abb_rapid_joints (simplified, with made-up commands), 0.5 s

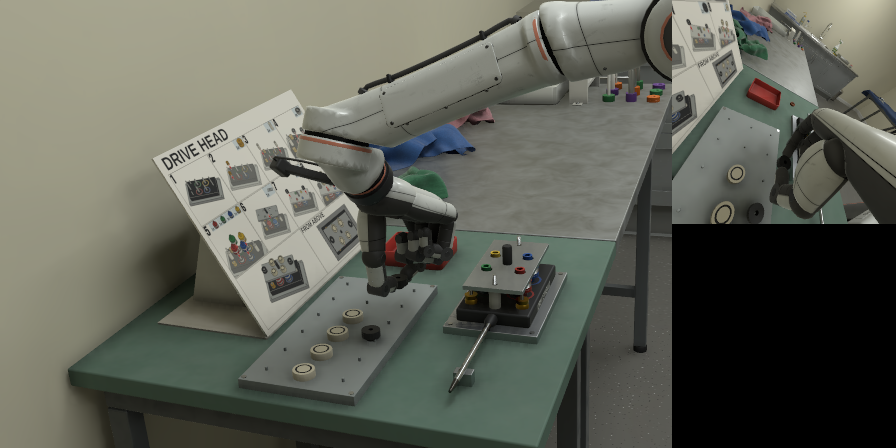R joints 16 21 92 -66 98 87, 543 -279 62, 0 -1 -100, -54 -84 1, 8, tips 24 45 154, 25 86 156, 9 63 91, -14 58 81, -31 59 74. Torso joints 357. Base. Camera 444 875 599, 15 -93 -35, -99 -12 -9
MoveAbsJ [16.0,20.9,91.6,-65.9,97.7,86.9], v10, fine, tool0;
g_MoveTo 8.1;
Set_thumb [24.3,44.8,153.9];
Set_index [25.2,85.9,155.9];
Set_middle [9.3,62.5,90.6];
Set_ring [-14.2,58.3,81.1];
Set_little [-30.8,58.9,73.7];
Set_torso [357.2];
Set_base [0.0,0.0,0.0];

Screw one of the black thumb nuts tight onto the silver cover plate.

MoveAbsJ [17.5,6.3,106.2,-63.5,80.6,76.2], v150, fine, tool0;
g_MoveTo 0.0;
Set_thumb [24.6,52.2,150.8];
Set_index [26.2,78.1,152.6];
Set_middle [9.3,64.5,88.6];
Set_ring [-14.2,60.3,79.1];
Set_little [-30.8,59.9,71.7];
Set_base [-0.1,-0.1,0.0];
